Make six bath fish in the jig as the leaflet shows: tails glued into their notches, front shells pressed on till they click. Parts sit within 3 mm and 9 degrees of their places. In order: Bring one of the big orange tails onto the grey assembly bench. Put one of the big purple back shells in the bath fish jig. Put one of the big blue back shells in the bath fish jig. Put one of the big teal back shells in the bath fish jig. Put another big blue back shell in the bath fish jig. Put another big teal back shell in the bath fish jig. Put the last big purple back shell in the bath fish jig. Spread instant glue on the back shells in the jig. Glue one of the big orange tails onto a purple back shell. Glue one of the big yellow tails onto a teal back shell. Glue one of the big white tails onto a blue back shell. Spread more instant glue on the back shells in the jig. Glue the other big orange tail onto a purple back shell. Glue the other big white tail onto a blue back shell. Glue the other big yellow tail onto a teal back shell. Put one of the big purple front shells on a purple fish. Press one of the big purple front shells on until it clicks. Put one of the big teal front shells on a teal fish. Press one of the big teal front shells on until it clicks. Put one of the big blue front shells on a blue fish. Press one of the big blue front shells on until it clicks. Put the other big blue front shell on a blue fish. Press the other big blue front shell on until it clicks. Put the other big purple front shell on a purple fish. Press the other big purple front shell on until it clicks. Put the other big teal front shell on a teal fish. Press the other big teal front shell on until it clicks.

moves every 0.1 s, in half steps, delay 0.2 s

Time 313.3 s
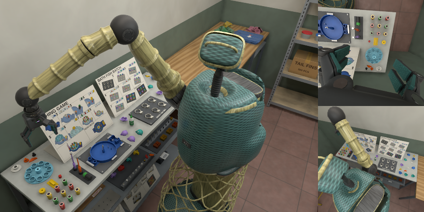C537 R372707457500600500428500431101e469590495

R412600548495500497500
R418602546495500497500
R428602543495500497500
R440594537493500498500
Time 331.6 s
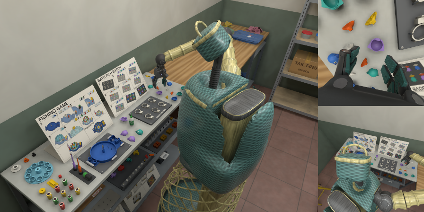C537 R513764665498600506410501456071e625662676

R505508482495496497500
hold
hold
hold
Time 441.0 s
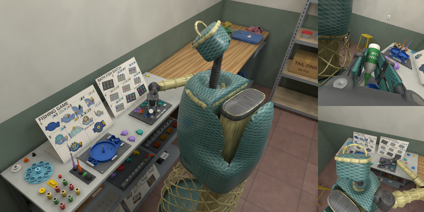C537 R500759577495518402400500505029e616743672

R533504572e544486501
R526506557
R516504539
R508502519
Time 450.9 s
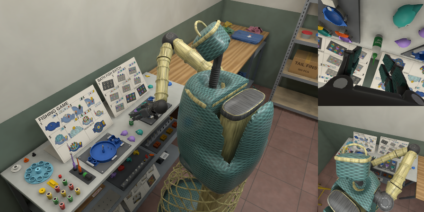C537 R475756563434562542446500416060e531660645

R542496600490494482500
R542500600490492480500
R544500600488492481500e665486553
R545500603489488478500e666490543
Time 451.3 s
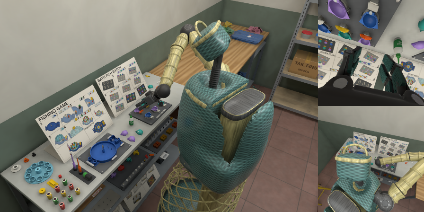C537 R483749582441573535449500414060e563653663

R546500607488484476500
R544500608488482476500
R546500607490480476500e628488502
R544500608492478475500e610494497
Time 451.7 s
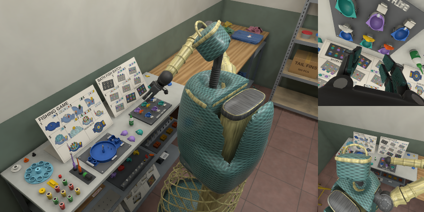C537 R494750608452585522458500409060e600650672

R544500608492474475500e595502496
R546500607494472475500e579510497
R547500609496470474500e560514498
R544500608499470475500e544516499
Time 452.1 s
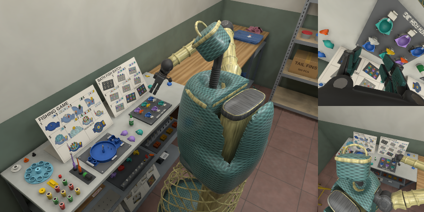C537 R504750632466594508474499403060e626649672

R544502608501470475500e527514500
R538502610503470476500e509512501
R527504613503470476500e491508505
R505520605504472478500e463506509
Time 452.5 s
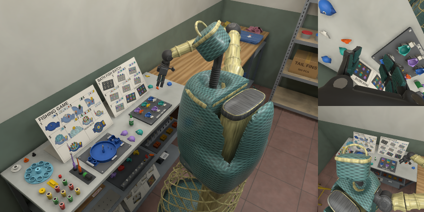C537 R515750656482598500497499400060e638653671

R479546586505476482500e427510514
R468564558504482486500e421518516
R475570529504492492500e443524513
R488560508e469522510
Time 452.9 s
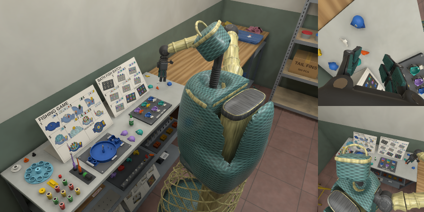C537 R517753677495600498516499401060e631656673

R496540499
R497522497
hold
R499502498
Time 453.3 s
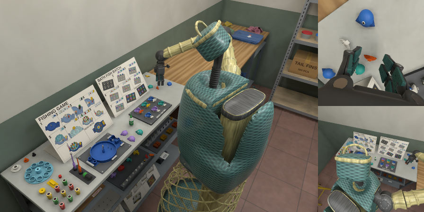C537 R513767683500600499521499402060e623660676

hold
hold
R499518496
R501536496
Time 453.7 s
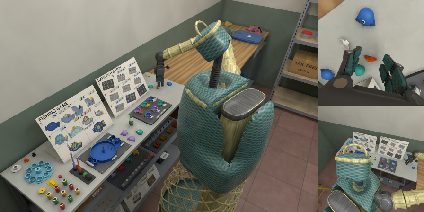C537 R513768683500600499521500402060e622660676

R501540497
R502532499e493516504
R501522497502498499500e495514504
R499516498
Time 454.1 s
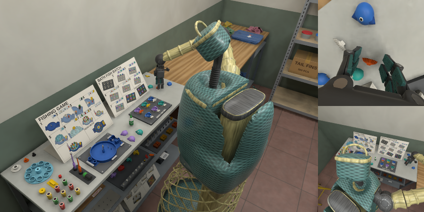C537 R513775683500600499521499402060e620662676

hold
hold
hold
R500502500500500500490
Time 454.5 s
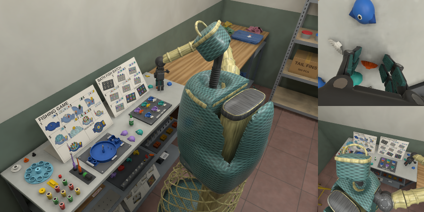C537 R513778682500600500522500402060e620664677

R500502500500500500490
R500504500500500500484
hold
hold
